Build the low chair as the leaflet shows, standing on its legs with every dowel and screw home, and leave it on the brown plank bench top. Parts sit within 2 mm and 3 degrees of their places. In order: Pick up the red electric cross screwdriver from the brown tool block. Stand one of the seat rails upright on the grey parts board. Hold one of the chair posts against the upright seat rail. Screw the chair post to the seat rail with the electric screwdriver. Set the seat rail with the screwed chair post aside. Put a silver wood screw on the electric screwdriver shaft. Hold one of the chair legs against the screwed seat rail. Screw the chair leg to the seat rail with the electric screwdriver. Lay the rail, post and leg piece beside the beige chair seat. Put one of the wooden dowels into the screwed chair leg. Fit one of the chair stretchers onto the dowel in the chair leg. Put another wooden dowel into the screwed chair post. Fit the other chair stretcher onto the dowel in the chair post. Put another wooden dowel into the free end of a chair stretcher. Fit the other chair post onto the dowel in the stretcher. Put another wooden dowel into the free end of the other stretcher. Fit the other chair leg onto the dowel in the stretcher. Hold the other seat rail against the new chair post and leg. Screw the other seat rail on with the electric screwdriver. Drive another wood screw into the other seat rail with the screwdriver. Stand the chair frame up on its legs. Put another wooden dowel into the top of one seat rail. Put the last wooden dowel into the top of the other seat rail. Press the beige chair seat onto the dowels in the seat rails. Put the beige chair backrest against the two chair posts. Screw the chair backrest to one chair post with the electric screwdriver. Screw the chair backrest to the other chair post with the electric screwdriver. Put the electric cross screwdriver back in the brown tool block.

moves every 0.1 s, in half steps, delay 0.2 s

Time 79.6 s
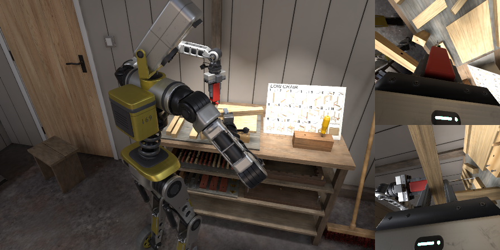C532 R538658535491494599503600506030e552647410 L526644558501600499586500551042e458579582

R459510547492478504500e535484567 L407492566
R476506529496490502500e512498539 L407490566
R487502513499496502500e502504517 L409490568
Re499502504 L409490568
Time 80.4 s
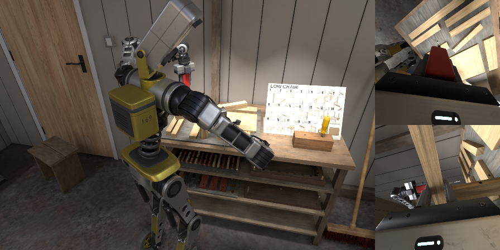C532 R528661547473498596500600502030e560645426 L485641588501600499586500551042e413583590

L413490566e428518480
L421490559e435514478
L441492544
L462494528
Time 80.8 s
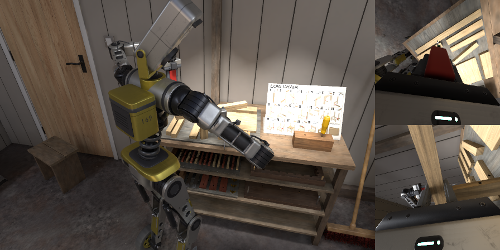C532 R528661547474498596500600502030e560645426 L466639603501600499586500551042e396588586

L483496515
hold
hold
hold
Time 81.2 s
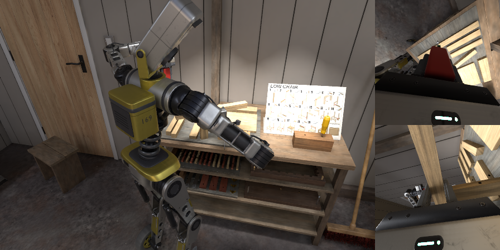C532 R528661547474498596500600502030e560645426 L461639607500600499586500551042e393589584

L509492489
L520486475
L538474456
L552466442
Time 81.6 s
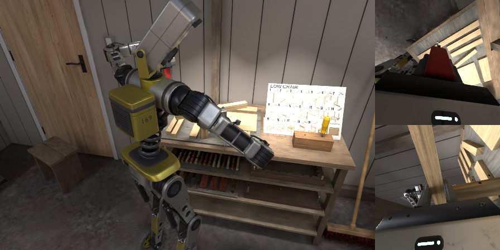C532 R528661547474498596500600502030e560645426 L463638604500600499586500551042e394589585

L561460431
L564458428e554460510
L563458425e559456507
L563458425e563460505
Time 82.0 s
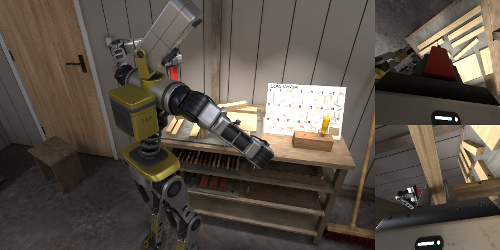C532 R528661547474498596500600502030e560645426 L476630590500600499586500551042e404582587

L565458427e570458500
L565458427e573456495
L566456425e576456489
L565458424e578458483
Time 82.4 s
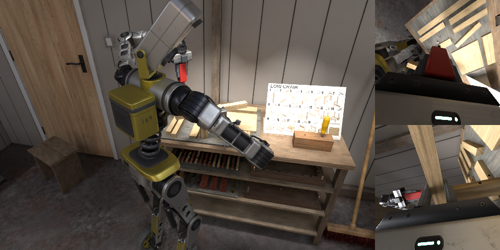C532 R528661547474498596500600502030e560645426 L490621573500600499586500551042e420572587

L563458425e577460478
L564458428e575460471
L561460431
L556464435
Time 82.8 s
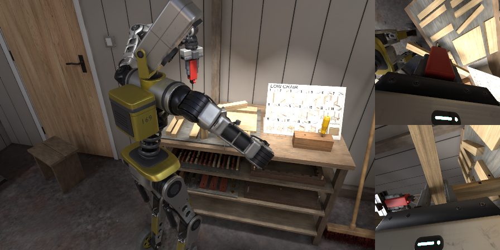C532 R528661547474498596500600502030e560645426 L505612557500600499586501551042e437563582

L542472452
L526482472
L510490488
hold
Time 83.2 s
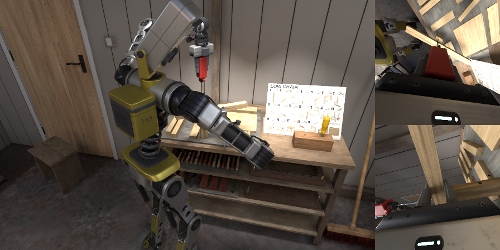C532 R528661547474498596500600502030e560645426 L514606546500600499586500551042e449559576

hold
hold
hold
R498500509
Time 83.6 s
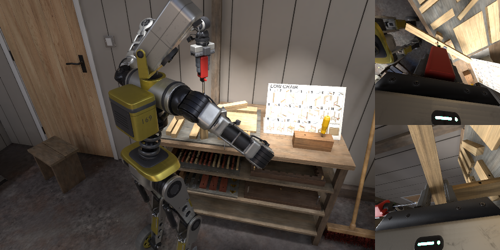C532 R528661547474498596500600502030e560645426 L514606545500600499586500551042e449558576

R495500516 L500498500
R492500522
R492502522
R495504516
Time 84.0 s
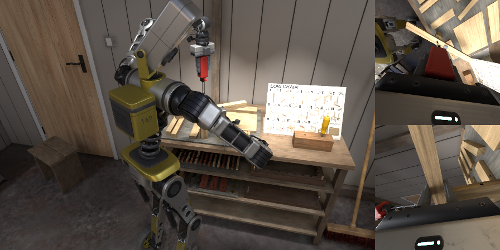C532 R527661550474498596500600502030e559647429 L515606545500600499586500551042e449558576

R496506512
R499510507
R499510502501500498500
R498512499500500497500
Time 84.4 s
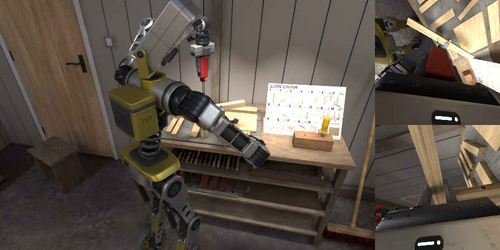C532 R527663553474498596500600502030e558648432 L515606545500600499586500551042e449558576

R501518498498500496500
hold
hold
hold
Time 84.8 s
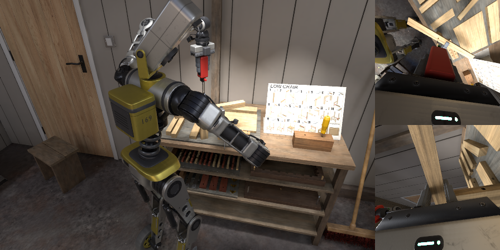C532 R527663553474496596499600504030e558648432 L514606545500600499586500551042e449558576

hold
hold
L501504506
L498512509498502499500
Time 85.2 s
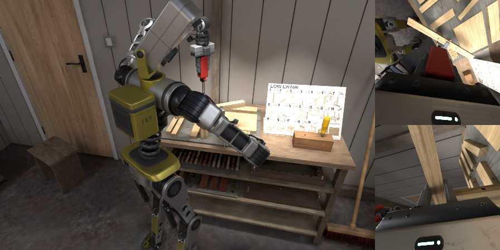C532 R527663553473496596499600504030e559648432 L514606545500600499586500551042e449558576

L498514509
L500512510
hold
hold
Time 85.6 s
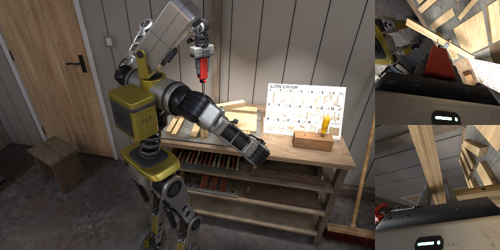C532 R527663553473496596499600504030e559648432 L514609547501600498586500550042e448560577

L500498500
hold
hold
R501518498497500495500
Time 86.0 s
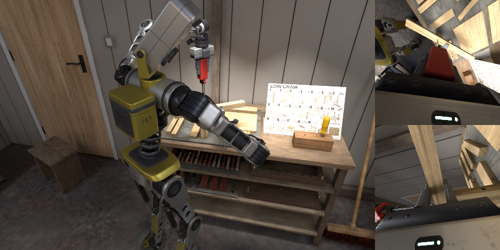C532 R527663553473496596499600504030e559648432 L514609547501600498586500550042e448560577

hold
L502498501
hold
hold
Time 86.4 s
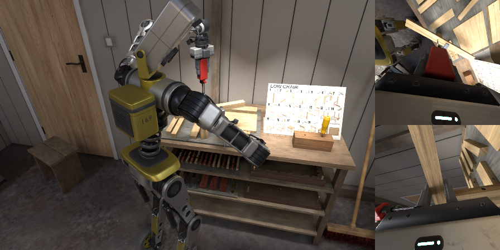C532 R527663553473496596499600504030e559648432 L514609547501600498586500550042e448560577

hold
L500504503
L500510503
L502512501
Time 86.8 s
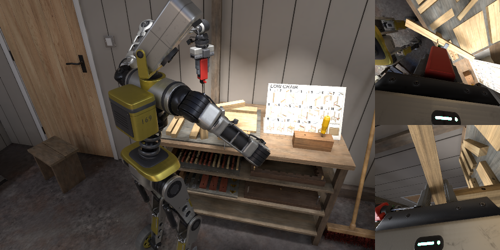C532 R527663553473496596499600504030e559648432 L514609547501600498586500550042e448560578

L502512501
L502512501
L500512500
L500514500
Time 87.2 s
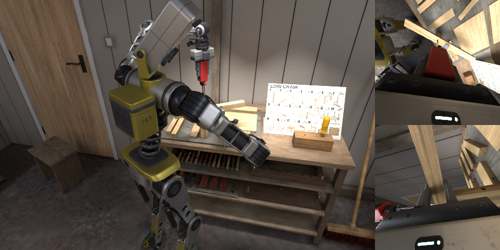C532 R527663553473496596499600504030e559648432 L514612547501600498586500550042e448562578

L500516500
L502516501
L502518501
L502516501
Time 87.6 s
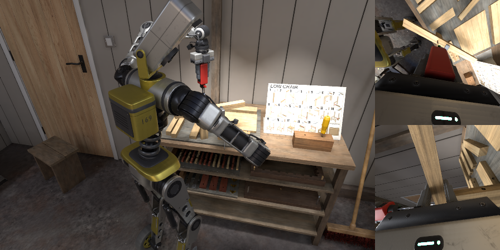C532 R527663553473496596499600504030e559648432 L514616547501600498586500550042e449563579

L500514500
L500512500
L500510503
L500510503
